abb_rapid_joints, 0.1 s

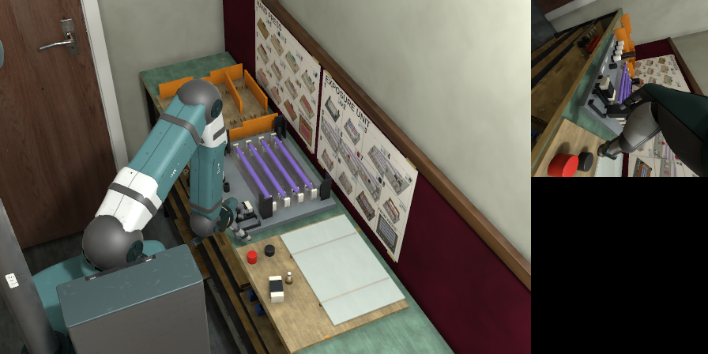R joints 54 60 128 -64 -45, 329 -387 910, -10 -59 -81, 94 -32 12, 53, tips 15 0 125, 15 93 126, 6 43 75. Torso joints 811. Base. Camera -802 61 2225, 67 -30 -68, -41 -91 0
MoveAbsJ [53.6,60.5,127.8,-63.7,-44.8], vmax, fine, tool0;
g_MoveTo 53.2;
Set_thumb [14.9,0.1,124.5];
Set_index [15.2,93.5,125.6];
Set_middle [5.9,43.1,74.5];
Set_torso [811.2];
Set_base [0.0,0.0,0.0];

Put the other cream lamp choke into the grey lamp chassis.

MoveAbsJ [53.5,60.5,127.8,-63.6,-44.8], vmax, fine, tool0;
g_MoveTo 53.3;
Set_thumb [14.9,0.0,124.6];
Set_index [15.3,93.6,125.6];
Set_middle [5.9,43.2,74.6];
Set_base [-58.8,0.0,0.1];
